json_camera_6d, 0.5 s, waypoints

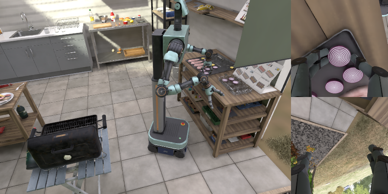R 564 30 1461, 60 74 32, 66 -68 32, 126, tips 0 -75 146, 12 74 147, -12 74 147. L 696 -279 2118, 6 81 59, -96 -12 27, 49, tips 0 34 145, 12 -32 146, -12 -32 146. Base. Camera 1870, -6 -81 -58
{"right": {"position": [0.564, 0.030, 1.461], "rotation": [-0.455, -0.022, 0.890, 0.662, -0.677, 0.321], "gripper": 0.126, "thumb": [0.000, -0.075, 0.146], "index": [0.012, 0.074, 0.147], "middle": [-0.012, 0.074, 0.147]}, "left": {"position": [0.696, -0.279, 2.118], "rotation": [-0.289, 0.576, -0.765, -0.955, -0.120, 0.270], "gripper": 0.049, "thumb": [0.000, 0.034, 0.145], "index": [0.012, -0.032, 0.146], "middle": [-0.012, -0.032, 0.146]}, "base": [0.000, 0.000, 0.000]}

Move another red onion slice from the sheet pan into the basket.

{"right": {"position": [0.564, 0.030, 1.461], "rotation": [-0.455, -0.021, 0.890, 0.662, -0.677, 0.322], "gripper": 0.126, "thumb": [0.000, -0.075, 0.146], "index": [0.012, 0.074, 0.147], "middle": [-0.012, 0.074, 0.147]}, "left": {"position": [0.694, -0.300, 2.104], "rotation": [-0.288, 0.576, -0.765, -0.956, -0.122, 0.268], "gripper": 0.032, "thumb": [0.000, 0.021, 0.143], "index": [0.012, -0.022, 0.144], "middle": [-0.012, -0.022, 0.145]}, "base": [0.000, 0.000, 0.000]}
